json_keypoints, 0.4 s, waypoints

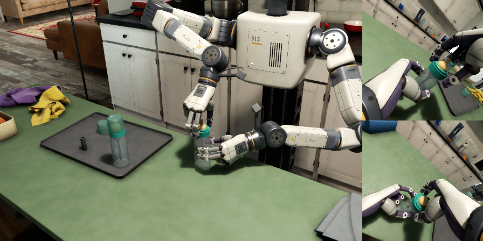R 569 -36 135, 0 -1 -100, 100 -5 0, 64, tips 16 7 125, 24 86 125, 6 86 125, -10 41 64, -22 40 58. L 568 -31 69, 8 -96 -26, -100 -8 0, 47, tips 15 -17 124, 24 -78 126, 6 -78 126, -10 -43 56, -22 -41 51. Base. Camera 1406 463 686, -73 -50 -47, -55 84 -5
{"right": {"points": [568.4, -35.3, 255.2, 526.9, -34.0, 135.1, 610.4, -38.4, 135.3], "thumb": [15.5, 7.3, 124.7], "index": [23.6, 85.8, 125.2], "middle": [6.0, 85.9, 125.2], "ring": [-10.3, 40.7, 64.2], "little": [-21.9, 39.7, 57.7]}, "left": {"points": [558.7, 84.4, 100.3, 535.2, -33.9, 69.4, 601.5, -28.4, 69.4], "thumb": [15.4, -16.8, 124.0], "index": [23.8, -78.2, 125.5], "middle": [5.9, -78.4, 125.6], "ring": [-10.4, -43.2, 56.2], "little": [-22.1, -41.3, 50.8]}, "base": [0.0, 0.0, 0.000]}

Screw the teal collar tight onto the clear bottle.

{"right": {"points": [569.5, -36.5, 255.4, 536.5, -62.1, 135.4, 602.7, -10.5, 135.5], "thumb": [15.5, 7.1, 124.7], "index": [23.6, 86.4, 125.2], "middle": [6.0, 85.7, 125.2], "ring": [-10.3, 40.7, 65.4], "little": [-21.4, 38.6, 59.8]}, "left": {"points": [558.8, 84.5, 100.2, 542.8, -33.2, 69.4, 594.2, -28.9, 69.4], "thumb": [17.4, -49.2, 115.3], "index": [21.8, -61.5, 122.4], "middle": [5.4, -60.6, 120.6], "ring": [-10.5, -43.4, 56.0], "little": [-21.7, -41.3, 50.7]}, "base": [0.0, 0.2, 0.000]}
